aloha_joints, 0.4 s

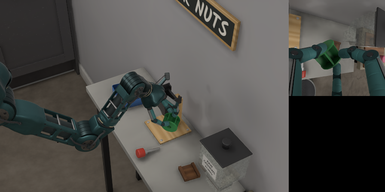R joints 19 40 104 22 -106 100, 617 -196 234, 41 -49 -77, -54 -81 22, 34, tips 0 -31 152, 11 6 146, -28 16 152. Torso joints 712. Base. Camera -126 -974 1343, 45 57 -69, 78 -62 0
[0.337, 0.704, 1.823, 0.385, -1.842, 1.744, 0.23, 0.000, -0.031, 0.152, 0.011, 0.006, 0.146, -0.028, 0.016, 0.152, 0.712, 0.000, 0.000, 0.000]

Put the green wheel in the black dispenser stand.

[0.158, 0.837, 1.820, 0.116, -1.908, 2.080, 0.13, 0.000, -0.018, 0.148, 0.011, 0.007, 0.145, -0.011, 0.006, 0.145, 0.712, 0.000, 0.000, 0.000]
